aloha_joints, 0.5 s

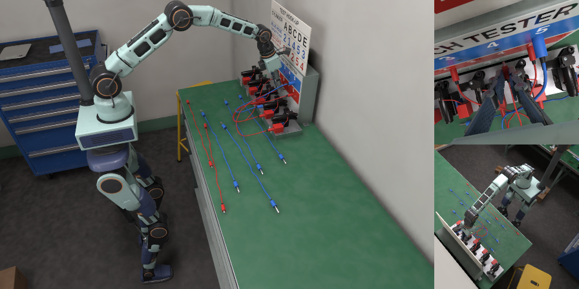R joints -8 54 -4 63 2 44 5, 760 70 1001, 34 1 -94, 0 -100 -1, 12. Torso joints 428. Base. Camera 218 -1159 1772, 14 76 -64, 97 -23 -6
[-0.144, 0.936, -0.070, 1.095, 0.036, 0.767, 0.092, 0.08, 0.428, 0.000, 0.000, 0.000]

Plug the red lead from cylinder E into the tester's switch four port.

[-0.148, 0.956, -0.078, 1.055, 0.029, 0.789, 0.095, 0.00, 0.428, 0.000, 0.000, 0.000]
